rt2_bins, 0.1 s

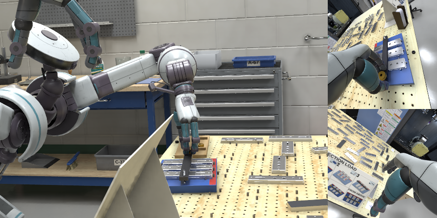R 560 -809 444, 0 0 -100, 100 0 0, 119, tips 21 -14 152, 30 130 154, 6 130 155. L 631 -22 71, -1 1 -100, -46 89 1, 37, tips 22 -29 153, 34 -86 155, 9 -86 154. Camera 944 -1650 521, -22 96 -19, 97 22 -6

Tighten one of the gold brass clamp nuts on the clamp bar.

0 128 128 128 128 128 128 0 128 128 128 128 128 128 128 128 128 128 128 128 127 128 155 175 128 128 128 128 128 128 128 128 128
